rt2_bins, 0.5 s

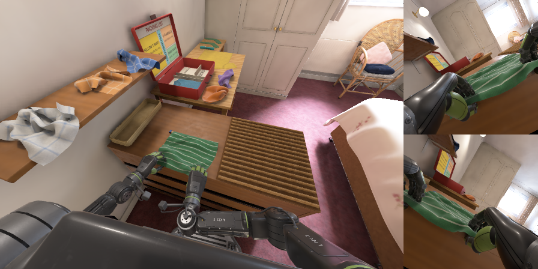R 355 109 692, 64 13 -76, 77 -7 64, 13, tips 16 36 123, 21 62 125, 4 67 125, -13 69 121, -28 63 109. L 378 280 691, 57 -25 -78, -79 9 -60, 21, tips 15 -31 123, 21 -64 124, 4 -70 125, -12 -72 121, -28 -66 109. Base. Head 12 50. Camera 94 18 1313, 63 13 -77, 21 -98 0

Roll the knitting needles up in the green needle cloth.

0 125 128 127 126 110 128 237 128 130 127 128 126 127 128 127 128 128 128 128 129 127 128 124 129 128 125 97 128 221 128 125 128 128 130 128 128 130 128 128 128 128 128 129 128 128 128 128 128 128
